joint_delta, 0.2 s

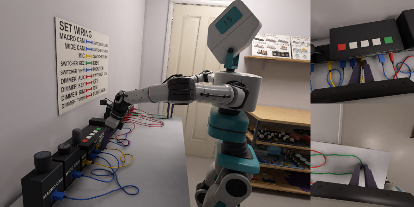R joints 101 65 -117 100 91 -72 112, 445 -376 16, 0 0 -100, -98 -19 0, 16. L joints 101 55 -117 88 81 -58 48, 589 378 48, 35 7 -93, 20 -98 0, 11. Torso joints 373. Base. Camera 147 1069 468, 28 -93 -23, -95 -31 9

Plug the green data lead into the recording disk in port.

R492495499493499507498500 L490482508461509509480489 B500500500
